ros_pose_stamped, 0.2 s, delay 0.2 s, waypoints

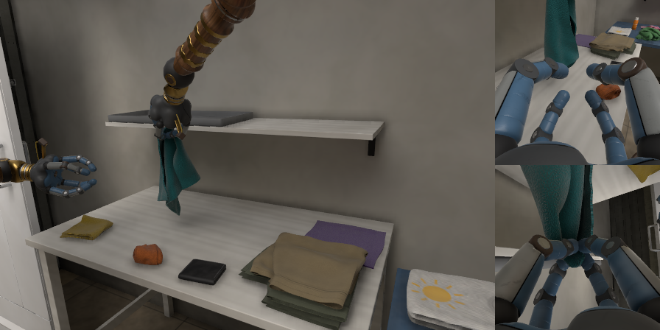R 690 -75 379, 43 61 -66, -31 79 53, 6, tips 0 -10 177, 11 2 178, -3 16 178, -21 -1 179. L 541 154 240, 47 -88 -12, -59 -41 70, 44, tips 0 32 179, 32 0 179, 0 -32 179, -31 0 179. Base. Camera -153 -836 545, 85 46 -25, 47 -88 -3
right_pose: {position: {x: 0.6898, y: -0.0755, z: 0.3785}, orientation: {x: -0.079, y: 0.909, z: 0.315, w: 0.262}}
right_gripper: {position: 0.0058}
right_thumb: {thumb_x: 0.0000, thumb_y: -0.0098, thumb_z: 0.1767}
right_index: {index_x: 0.0109, index_y: 0.0016, index_z: 0.1781}
right_middle: {middle_x: -0.0027, middle_y: 0.0157, middle_z: 0.1780}
right_ring: {ring_x: -0.0214, ring_y: -0.0013, ring_z: 0.1789}
left_pose: {position: {x: 0.5410, y: 0.1542, z: 0.2397}, orientation: {x: 0.740, y: -0.112, z: 0.396, w: 0.533}}
left_gripper: {position: 0.0439}
left_thumb: {thumb_x: 0.0000, thumb_y: 0.0317, thumb_z: 0.1791}
left_index: {index_x: 0.0316, index_y: 0.0000, index_z: 0.1789}
left_middle: {middle_x: -0.0001, middle_y: -0.0318, middle_z: 0.1789}
left_ring: {ring_x: -0.0313, ring_y: -0.0004, ring_z: 0.1790}
base: {forward: 0.0000, left: 0.0000, turn_left: 0.000}

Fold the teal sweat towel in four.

right_pose: {position: {x: 0.6895, y: -0.0756, z: 0.3779}, orientation: {x: -0.079, y: 0.910, z: 0.311, w: 0.263}}
right_gripper: {position: 0.0000}
right_thumb: {thumb_x: 0.0000, thumb_y: 0.0021, thumb_z: 0.1695}
right_index: {index_x: -0.0101, index_y: 0.0004, index_z: 0.1642}
right_middle: {middle_x: -0.0001, middle_y: -0.0047, middle_z: 0.1651}
right_ring: {ring_x: 0.0026, ring_y: -0.0004, ring_z: 0.1652}
left_pose: {position: {x: 0.5410, y: 0.1541, z: 0.2397}, orientation: {x: 0.740, y: -0.112, z: 0.396, w: 0.532}}
left_gripper: {position: 0.0432}
left_thumb: {thumb_x: 0.0000, thumb_y: 0.0321, thumb_z: 0.1792}
left_index: {index_x: 0.0321, index_y: 0.0000, index_z: 0.1793}
left_middle: {middle_x: -0.0001, middle_y: -0.0314, middle_z: 0.1791}
left_ring: {ring_x: -0.0316, ring_y: -0.0003, ring_z: 0.1792}
base: {forward: -0.0002, left: 0.0001, turn_left: 0.000}
